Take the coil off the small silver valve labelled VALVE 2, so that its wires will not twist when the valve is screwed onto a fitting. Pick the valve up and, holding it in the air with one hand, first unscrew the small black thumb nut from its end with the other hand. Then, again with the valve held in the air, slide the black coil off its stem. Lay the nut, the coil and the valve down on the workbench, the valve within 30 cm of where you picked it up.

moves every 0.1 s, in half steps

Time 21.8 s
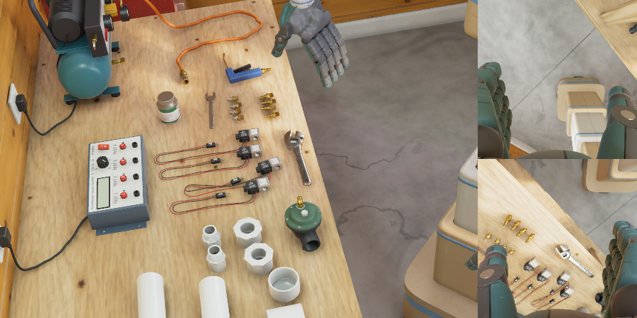C543 R514809672500600500579500438156t500404681i543593684m514593684r486593684l457593684e543724749 L609829496500600500422500562156t500597680i543407683m514407683r486407683l457407683e668776554

R506494506 L504496502t500499500i500501500m500501500r500501500l500501500
R496494502498494502500t500506500i500494500m500494500r500494500l500494500 L498498506502502502500t500494500i500506500m500506500r500506500l500506500
R482494498498484504500t500511500i500489500m500489500r500489500l500489500 L490498512502504506500t500488500i500512500m500512500r500512500l500512500
R472494494496476506500t500511500i500489500m500489500r500489500l500489500 L482498516504506508500t500488500i500512500m500512500r500512500l500512500
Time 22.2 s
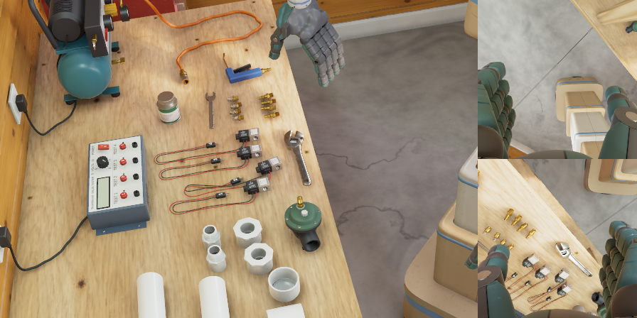C543 R511809671498600499583501445148t500411682i543585684m514585684r486585684l457585684e543726749 L607829498498600501423497564148t500589681i543415684m514415684r486415684l457415684e667776555

R468496494496472508500t500510499i500489500m500489500r500489500l500489500 L478500518506506508500t500490500i500511500m500511500r500511500l500511500
R464496492498468510500t500509499i500489500m500489500r500489500l500489500 L476498520506508510500t500490499i500511500m500511500r500511500l500511500
R458498490498462510500t500509499i500489499m500489499r500489499l500489499 L472498524506510512500t500490500i500511500m500511500r500511500l500511500
R454498488498458510500t500510499i500490499m500490499r500490499l500490499 L468498528508510514500t500490500i500511500m500511500r500511500l500511500
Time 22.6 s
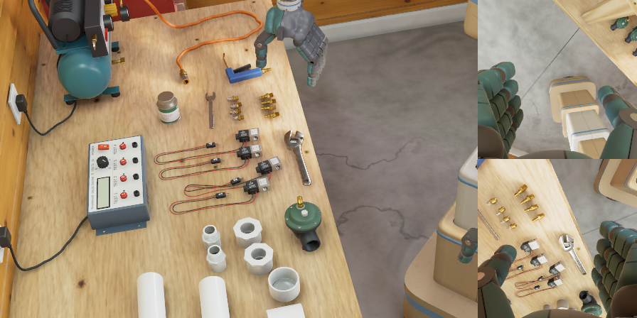C543 R502809668493600496595505469124t500422681i543571684m514571684r486571684l457571684e542735747 L600830502490599507428488569123t500577681i543429684m514429684r486429684l457429684e666776555

R454500486498456512500t500510500i500489500m500489500r500489500l500489500 L466496530508510514500t500490500i500511500m500511500r500511500l500511500
R456502484500456512500t500511500i500488500m500488500r500488500l500488500 L466494530508510516500t500490500i500511500m500511500r500511500l500511500
R458504484502454510500t500511500i500488500m500488500r500488500l500488500 L464494532508510516500t500490500i500511500m500511500r500511500l500511500
R460506482502452510500t500511500i500488500m500488500r500488500l500488500 L464494532510510516500t500490500i500511500m500511500r500511500l500511500
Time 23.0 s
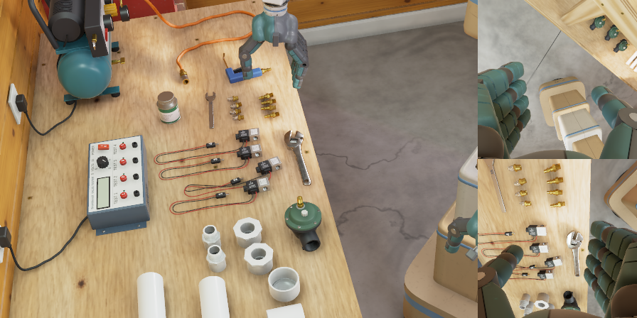C543 R491810664489599493599511503099t500433681i543558684m514558684r486558684l457558684e541746742 L591829509480597514436476573099t500567681i543442684m514442684r486442684l457442684e665777557

R464508480502452510500t500511500i500488500m500488500r500488500l500488500 L464490534510510516500t500490500i500511500m500511500r500511500l500511500
R466510478504450510500t500511500i500488500m500488500r500488500l500488500 L466488534508510516500t500490500i500512500m500512500r500512500l500512500
R470510478506450508500t500511500i500488500m500488500r500488500l500488500 L466490534508510516500t500490500i500512500m500512500r500512500l500512500
R476512476506450506500t500511500i500488500m500488500r500488500l500488500 L466488534510510518500t500490500i500512500m500512500r500512500l500512500
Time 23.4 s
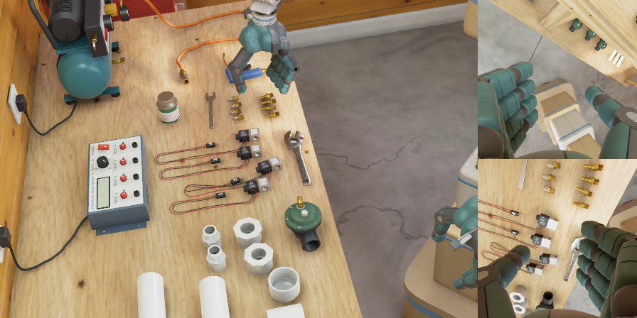C543 R483814659487599492590516541073t500444681i543543684m514543684r486543684l457543684e540757734 L582828516470593522445464575075t500557681i543456684m514456684r486456684l457456684e664777558

R480514472506450506500t500511500i500488500m500488500r500488500l500488500 L466486534510508518500t500489500i500512500m500512500r500512500l500512500
R484516470508452506500t500512500i500494500m500494500r500494500l500494500 L468484534508508516500t500489499i500513499m500513499r500513499l500513499
R488516470508452504500t500512500i500495500m500495500r500495500l500495500 L468484534508508516500t500489499i500506499m500506499r500506499l500506499
R492516468508450502500t500512500i500496500m500496500r500496500l500496500 L468482534508508516500t500488500i500506500m500506500r500506500l500506500
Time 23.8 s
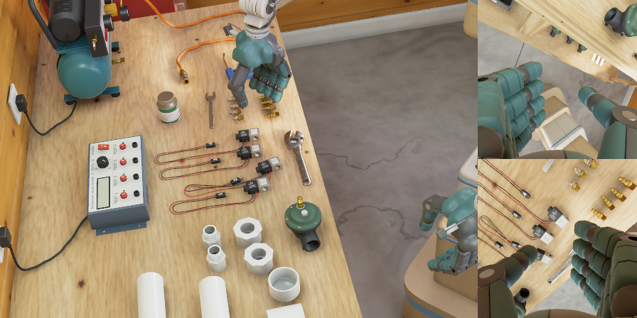C543 R479818653488599492568514572052t500456681i543534684m514534684r486534684l457534684e539766723 L574825524461587530455454576052t500546680i543468683m514468683r486468683l457468683e662777559

R498516466506450502500t500501500i500499500m500499500r500499500l500499500 L472482532508508516500t500488500i500503500m500503500r500503500l500503500
R502516462506452502500t500511497i500494499m500494499r500494499l500494499 L472480530508508516500t500488500
R504516462508452500500t500504500i500498500m500498500r500498500l500498500 L474480530508508516500t500490498i500505499m500505499r500505499l500505499
R508514460508452498500t500505500i500499500m500499500r500499500l500499500 L476480530508506516500t500498500i500501500m500501500r500501500l500501500
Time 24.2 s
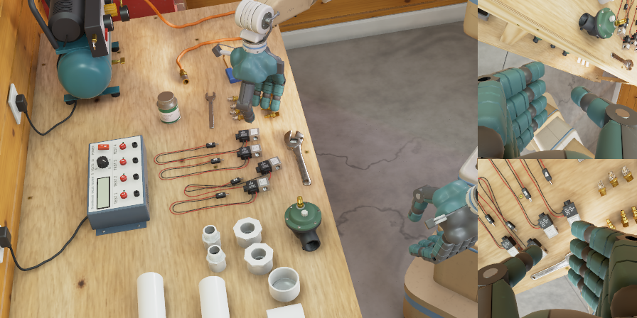C543 R479823644491599494537509593042t500463680i543530683m514530683r486530683l457530683e539773711 L567821530453580537465445576036t500534680i543472683m514472683r486472683l457472683e661777560

R512514458506452498500t500508498i500497499m500497499r500497499l500497499 L476480530508506516500t500496499i500501500m500501500r500501500l500501500
R514512460506454498500t500520494i500492498m500492498r500492498l500492498 L478480528506506514500t500485496i500505499m500505499r500505499l500505499
R514512462506456498500t500503500i500499500m500499500r500499500l500499500 L480480526506504512500t500498500i500499500m500499500r500499500l500499500
R516510462506458498500t500496502i500504501m500504501r500504501l500504501 L482480524506504512500t500501501
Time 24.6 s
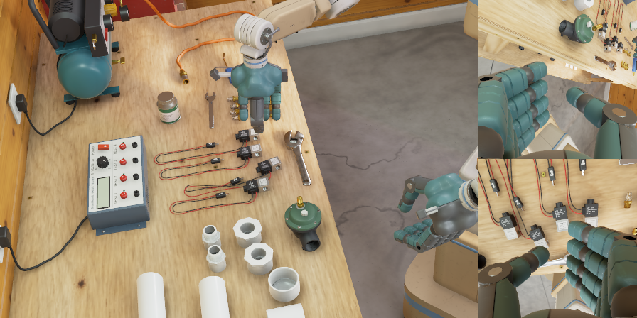C543 R481827635496600496503504600029t500473678i543527683m514527683r486527683l457527683e540777699 L561818536447573543474438574029t500528679i543473683m514473683r486473683l457473683e660778562

R518508462504460498500i500505501m500505501r500505501l500505501 L484480524506504512500
R518504468504464496500 L486480522506504512500
R516502474504470496500 L490484518506504510500
R514502478502476498500 L492486514504502508500
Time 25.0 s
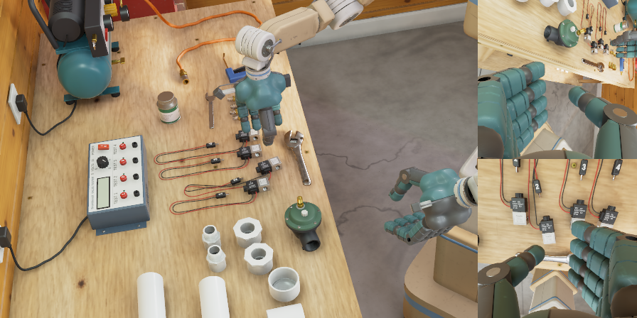C543 R484828628499600499477501597039t500466680i543531683m514531683r486531683l457531683e541779690 L557815540443567547481433572034t500532680i543472683m514472683r486472683l457472683e659778563

R516502480502478498500t500499500 L494486512502502506500
R512498486502484498500 L498490510502502504500
hold
L504496502
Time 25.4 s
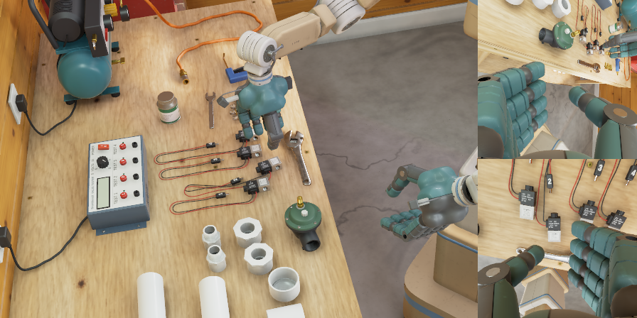C543 R485829626501600500468500595039t500466680i543531683m514531683r486531683l457531683e541780686 L556814541442565549483432571034t500532680i543472683m514472683r486472683l457472683e659778563

hold
hold
hold
hold
R506492502
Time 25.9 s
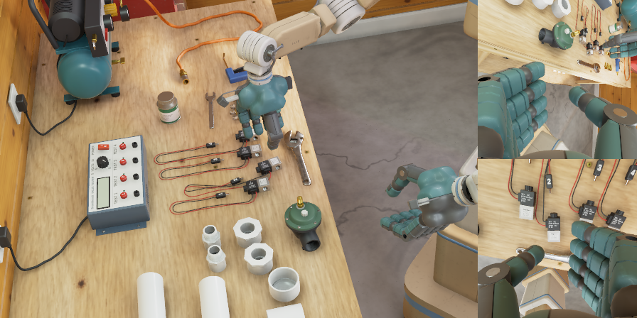C543 R485829626501600500468500595039t500466680i543531683m514531683r486531683l457531683e541780686 L556814541442566549483432571034t500532680i543472683m514472683r486472683l457472683e659778563

hold
hold
hold
R504516498
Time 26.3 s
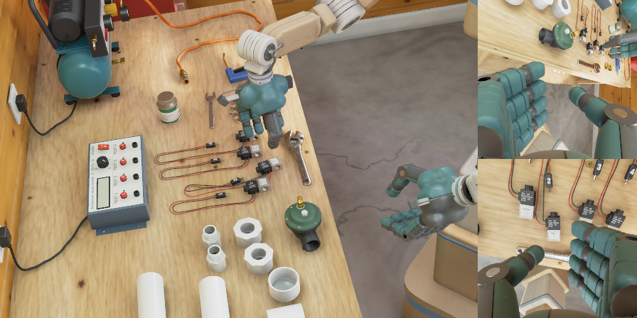C543 R486829626500600500468500595039t500466680i543531683m514531683r486531683l457531683e541780686 L556814541442566549483432571034t500532680i543472683m514472683r486472683l457472683e659778563

R504538494
R506556494
R506560494
R506560496
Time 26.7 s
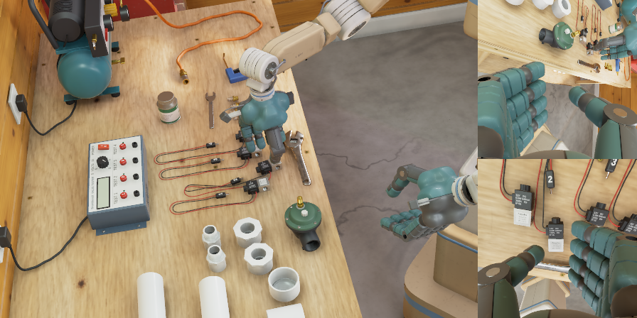C543 R486842624501600500468500595039t500466680i543531683m514531683r486531683l457531683e545783683 L556814541442566548483432571034t500532680i543472683m514472683r486472683l457472683e659778563

R506554498
R506542502
R506528502
R504512502
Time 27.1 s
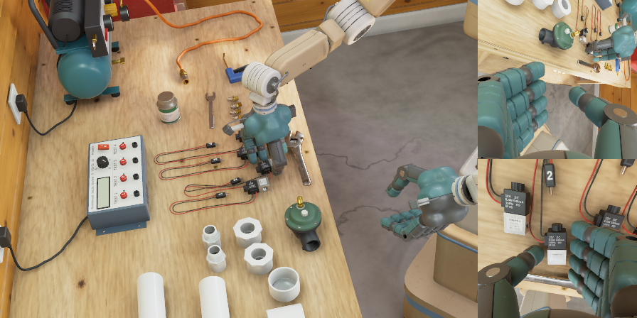C543 R486851624501600500468500595039t500466680i543531683m514531683r486531683l457531683e547786682 L556814541442566548483432571034t500532680i543472683m514472683r486472683l457472683e659778563

R504502502500500502500
hold
hold
R504498500500498500500t500503500i500498500m500498500r500498500l500498500
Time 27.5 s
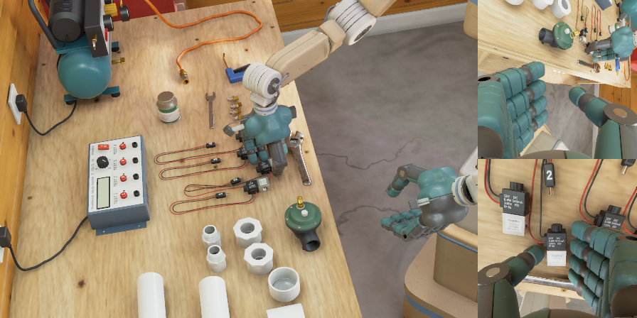C543 R486852624500600500468500595039t500466680i543531683m514531683r486531683l457531683e548786682 L556814541442566549483432571034t500532680i543472683m514472683r486472683l457472683e659778563

R504502502t500505500i500496500m500496500r500496500l500496500
Rt500505500i500496500m500496500r500496500l500496500
Rt500505500i500496500m500496500r500496500l500496500
Rt500505500i500496500m500496500r500496500l500496500
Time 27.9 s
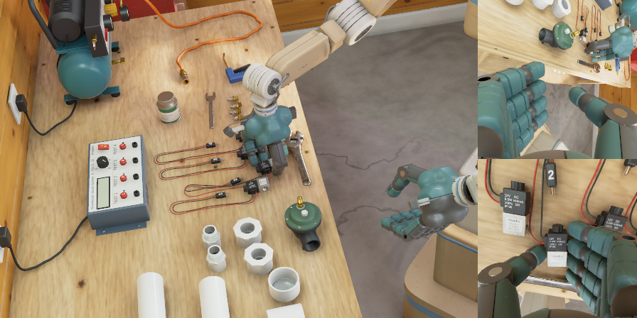C543 R486852624500600500467500594031t500470680i543526683m514526683r486526683l457526683e548786682 L556814541442566548483432571034t500532680i543472683m514472683r486472683l457472683e659778563

Rt500505500i500496500m500496500r500496500l500496500
Rt500502499i500500501m500500501r500500501l500500501
Rt500510497i500497499m500497499r500498499l500497499
Rt500518494i500494498m500494498r500494498l500494498
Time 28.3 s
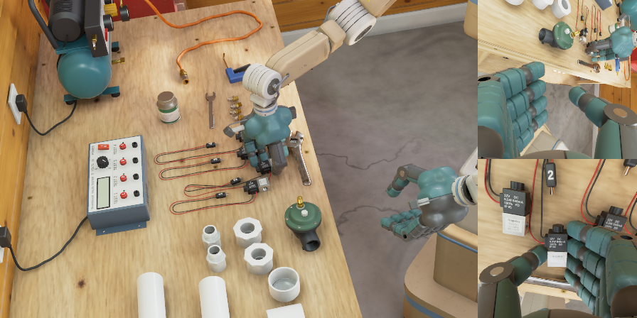C543 R486852624500600500467500594025t500473680i543524683m514524683r486524683l457524683e548786682 L556814541442566549483432571034t500532680i543472683m514472683r486472683l457472683e658778563

Rt500521492i500492497m500492497r500491497l500492497
R504494502i500492497m500492497
R504474500t500520492i500491497m500491497r500490497l500491497 L504494504500500502500
R502446500t500519493 L500490506500500504500
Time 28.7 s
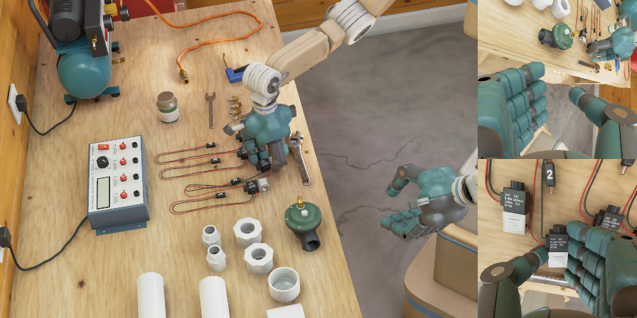C543 R486850624501600500467500594023t500475679i543524683m514524683r486524683l457524683e547786682 L556813541442565548483432571034t500532680i543472683m514472683r486472683l457472683e659778563

R502418494496504502500i500490497m500490497 L494484514504502508500
R504404490492510502500 L486478522506504512500
R506398480488520502500 L480472528508504516500
R508396470482530502500 L476466532510504520500
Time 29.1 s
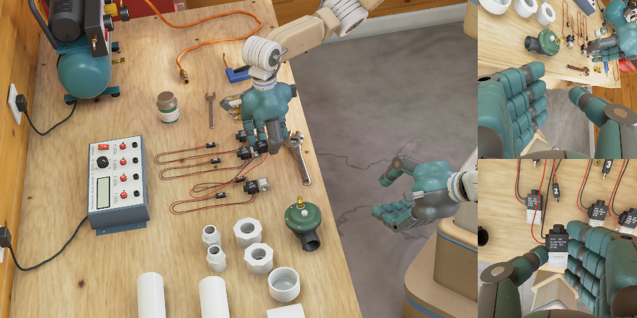C543 R487830621498600493478506597023t500475679i543524683m514524683r486524683l457524683e543782686 L551809546437557553492427568034t500532680i543471683m514471683r486471683l457471683e658778564

R516398466480534500500 L476466532510502520500
R526400468478534498500 L478464530510502520500
R536404464478534498500 L478460530510502522500
R542412456478536498500 L478458530512502522500
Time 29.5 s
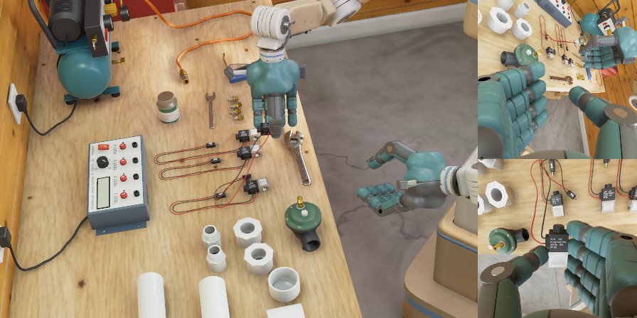C543 R492809613494597478504522598023t500475679i543524683m514524683r486524683l457524683e540778691 L545801552430542558505422563034t500532680i543471683m514471683r486471683l457471683e657779566

R548426440478540500500 L478458528512502522500
R552442426478542502500 L480458526512500520500
R554448420476544504500 L482458524512500520500
R554446422472544502500 L486460522512500520500
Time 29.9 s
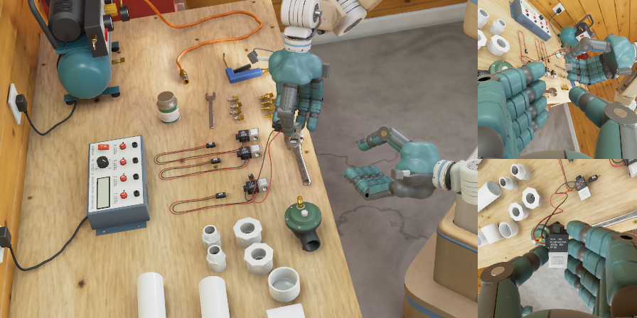C543 R503797597483592465534539586023t500475679i543524683m514524683r486524683l457524683e542781685 L539792557426526562518419555034t500532680i543471683m514471683r486471683l457471683e655780568

R554442428468544498500 L486460520512498518500
R552438436468542498500 L480460526510498518500
R540448454474532498500 L462470538508500514500
R528462472482520496500 L446484548506500510500
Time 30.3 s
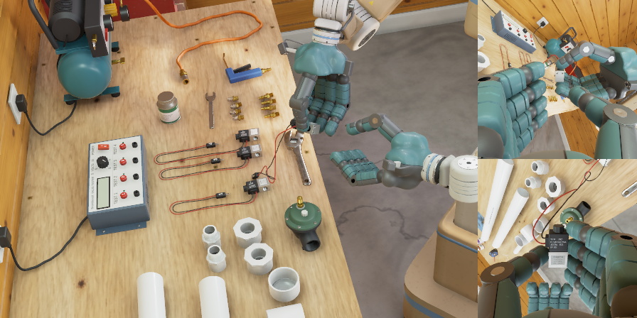C543 R512786584473584453555554564023t500475679i543524683m514524683r486524683l457524683e549786675 L532786564423512563527417549034t500532680i543471683m514471683r486471683l457471683e652779571

R514480488490510496500 L448494548
L462500540
L484500522
R506496500
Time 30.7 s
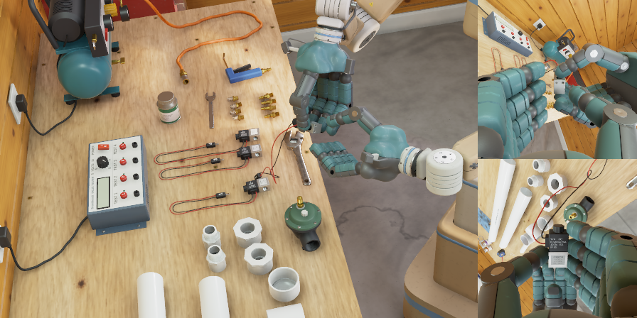C543 R512785583473583451558555560023t500475679i543524683m514524683r486524683l457524683e549786673 L524786570423511563528417549034t500532680i543471683m514471683r486471683l457471683e646776574

hold
hold
hold
R502496502
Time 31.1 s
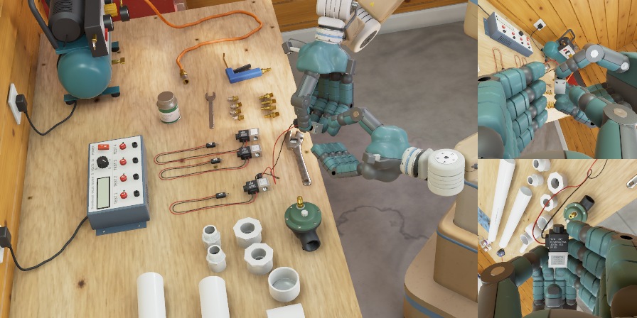C543 R513785583473583451558555561023t500475679i543524683m514524683r486524683l457524683e549786673 L524786570423511563528417549034t500532680i543471683m514471683r486471683l457471683e646776574

L506494506
R502496502 L510492508
L510492506
R504496500500500502500 L508492504
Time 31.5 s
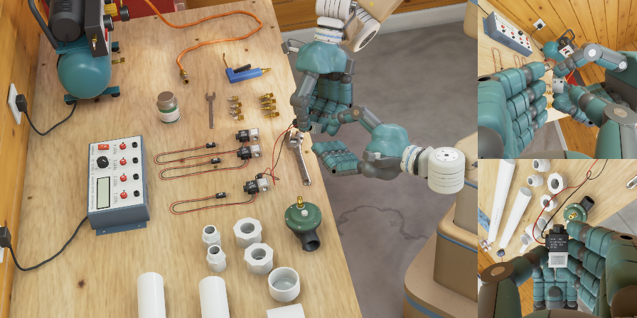C543 R513785583473583451558555561023t500475679i543524683m514524683r486524683l457524683e549786674 L525786571423511563528417549034t500532680i543471683m514471683r486471683l457471683e647777575

hold
hold
hold
L492498514498502502500
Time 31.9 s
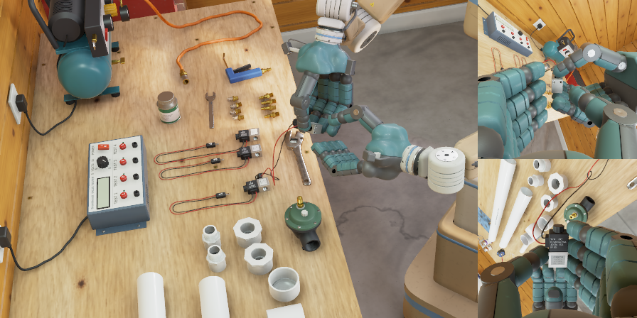C543 R513785583472583451557555561023t500475679i543524683m514524683r486524683l457524683e550786673 L524786571423511563528418549034t500532680i543471683m514471683r486471683l457471683e647777575

Rt500518494r500489496 L478500524496504504500
L470500530496504504500
L472500530496502502500
L480498528
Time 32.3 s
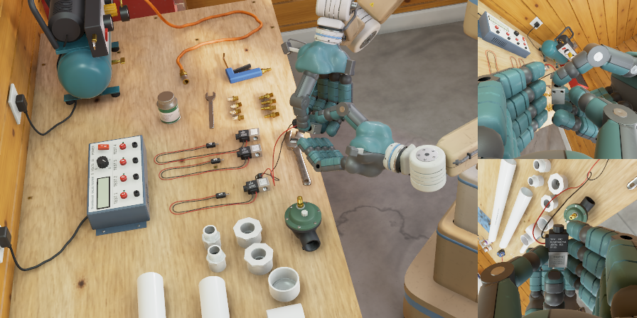C543 R512785583472583451557555561023t500475679i543524683m514524683r486524683l457524683e549786673 L516787577425511565531420550034t500532680i543471683m514471683r486471683l457471683e640769575

L488498522498500500500
hold
hold
hold
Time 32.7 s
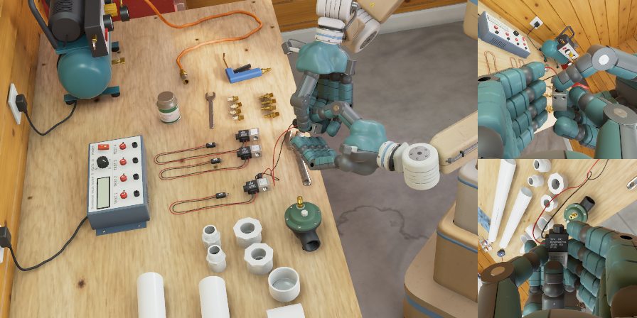C543 R513785583472583451557555561023t500475679i543524683m514524683r486524683l457524683e550786673 L514788578425512565531420551034t500532680i543471683m514471683r486471683l457471683e637765576

hold
L510492508
L510492508
Lt500495500i500504500m500504500r500504500l500504500
hold
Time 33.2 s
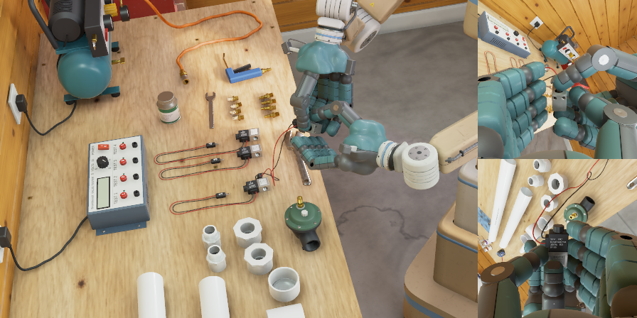C543 R512785583472583451557555561023t500475679i543524683m514524683r486524683l457524683e550786673 L514787578424512565531420551033t500531680i543472683m514472683r486472683l457472683e637765576

Lt500495500i500504500m500504500r500504500l500504500
Lt500495500i500504500m500504500r500504500l500504500
Lt500495500i500504500m500504500r500504500l500504500
Lt500501500i500504500m500504500r500504500l500504500
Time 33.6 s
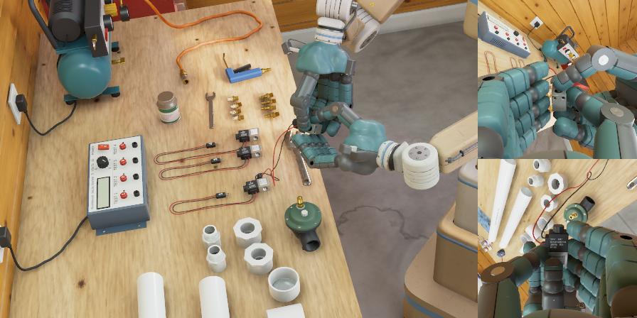C543 R512785583472583451557555561023t500475679i543524683m514524683r486524683l457524683e550786673 L514787578424512565531420551023t500526680i543477683m514477683r486477683l457477683e637765576

Lt500501500i500504500m500504500r500504500l500504500
Li500504501m500504501r500504501l500504501
Li500504501m500504501r500504501l500504501
Li500505500m500499500r500505500l500505500
Li500506500r500500499l500506500
Li500506500l500506500
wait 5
Lt500492498i500504499m500504499r500504499l500504499
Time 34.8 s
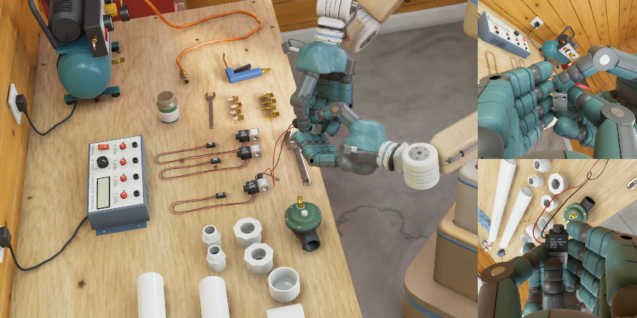C543 R513785583472583451557555561023t500475679i543524683m514524683r486524683l457524683e549786673 L514788578424512564531420551019t500528681i543483684m514483684r486483684l457483684e637765576

Lt500477491i500510496m500510496r500510496l500510496
Lt500465482i500516493m500516493r500516493l500516493
Lt500463480i500518492m500518492r500518492l500518492
Lt500466482i500517493m500517493r500517493l500517493
